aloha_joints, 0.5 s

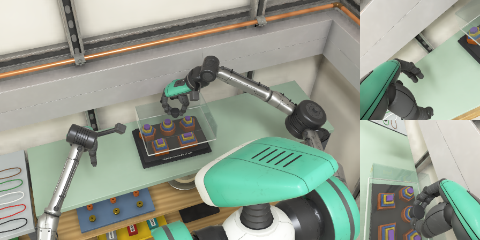R joints 110 24 -70 81 87 -75 5, 607 17 992, 0 0 -100, 61 79 0, 22, tips 15 27 124, 24 64 126, 6 64 125, -10 43 56, -22 42 51. L joints 99 77 -55 115 78 -86 35, 528 317 994, 0 0 -100, -100 1 0, 60, tips 15 -9 125, 24 -84 126, 6 -84 125, -10 -40 66, -22 -40 59. Torso joints 133. Base. Camera -303 346 1975, 64 -24 -73, -36 -93 0
[1.726, 1.343, -0.964, 2.011, 1.366, -1.495, 0.613, 0.62, 0.015, -0.009, 0.125, 0.024, -0.084, 0.126, 0.006, -0.084, 0.125, -0.010, -0.040, 0.066, -0.022, -0.040, 0.059, 1.913, 0.419, -1.214, 1.409, 1.513, -1.312, 0.082, 0.23, 0.015, 0.027, 0.124, 0.024, 0.064, 0.126, 0.006, 0.064, 0.125, -0.010, 0.043, 0.056, -0.022, 0.042, 0.051, 0.133, 0.000, 0.000, 0.000]

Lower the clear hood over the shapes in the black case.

[1.726, 1.345, -0.964, 2.011, 1.368, -1.494, 0.613, 0.62, 0.015, -0.010, 0.125, 0.024, -0.084, 0.126, 0.006, -0.085, 0.125, -0.010, -0.040, 0.066, -0.022, -0.040, 0.060, 1.843, 0.381, -1.243, 1.362, 1.458, -1.240, 0.055, 0.08, 0.015, 0.043, 0.120, 0.022, 0.054, 0.123, 0.006, 0.057, 0.122, -0.010, 0.043, 0.056, -0.021, 0.041, 0.051, 0.133, 0.000, 0.000, 0.000]
